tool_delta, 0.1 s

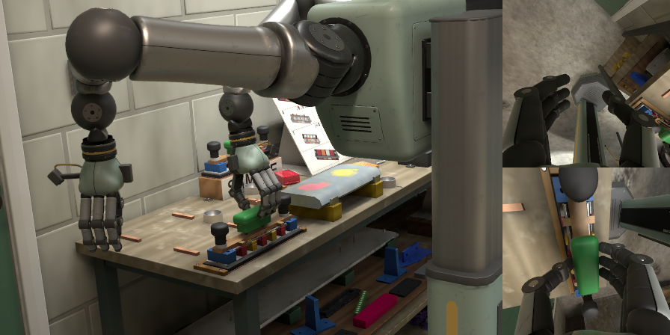R -19 492 1562, 13 98 -13, 78 -19 -59, 35, tips 0 -27 144, 23 26 146, 0 26 146, -23 26 146. L -283 428 1250, 1 100 2, 13 -2 99, 50, tips 0 34 145, 23 -33 147, 0 -34 147, -23 -33 147. Base. Camera 585, -2 25 97, 100 6 0

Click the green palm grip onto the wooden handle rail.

R500499504500500500485t500517495i500490498m500491498r500491498 L500500500500500500501t500500500i500499500m500500500r500500500 B500500500
